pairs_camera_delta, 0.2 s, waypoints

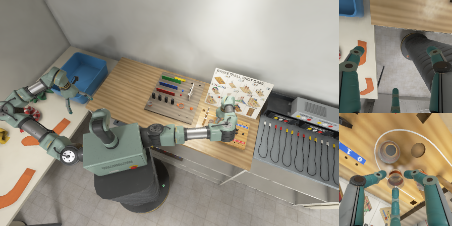R 376 45 1365, 0 49 87, -98 -17 10, 46, tips 0 -32 147, 26 15 147, -27 15 147. L -572 -73 1126, 0 49 87, 97 -21 11, 142, tips 0 82 147, 71 -41 147, -71 -41 147. Base. Camera 1277, 0 -49 -87

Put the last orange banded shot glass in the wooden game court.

R: position x=+0 y=+0 z=+0 grip=+4 thumb thumb_x=+0 thumb_y=-2 thumb_z=+0 index index_x=+2 index_y=+1 index_z=+0 middle middle_x=-2 middle_y=+1 middle_z=+0 | L: position x=+0 y=+0 z=+0
